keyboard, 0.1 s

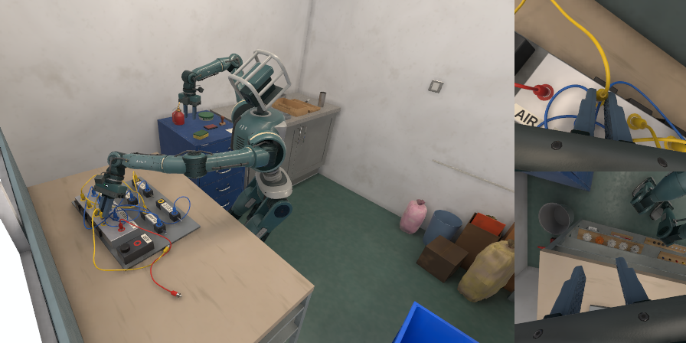R -324 554 1432, -3 100 -1, 94 2 -34, 40. L -523 718 793, -21 83 -52, -93 1 38, 12. Base. Camera 817, 4 52 85, 100 -8 0

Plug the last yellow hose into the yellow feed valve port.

L> x12
